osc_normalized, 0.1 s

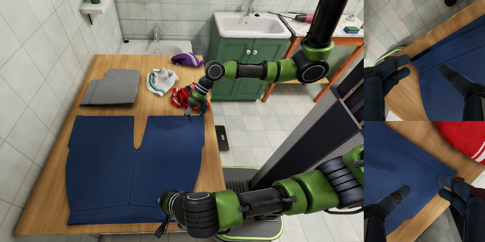R 382 -183 898, 0 1 -100, -76 -65 -1, 44, tips 0 -31 145, 12 30 146, -12 30 146. L 460 247 902, 0 0 -100, 83 -56 0, 45, tips 0 31 145, 12 -30 147, -12 -30 147. Base. Camera 454 382 1564, -1 -62 -78, -100 -2 3

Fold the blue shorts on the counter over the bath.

[-0.018, -0.013, -0.010, -0.001, -0.001, -0.080, 0.30, 0.000, 0.000, 0.000, 0.000, 0.000, 0.000, 0.000, 0.000, 0.000, -0.004, -0.026, -0.014, 0.002, -0.001, 0.065, 0.28, 0.000, 0.000, 0.000, 0.000, 0.000, 0.000, 0.000, 0.000, 0.000, 0.000, 0.000, 0.000]
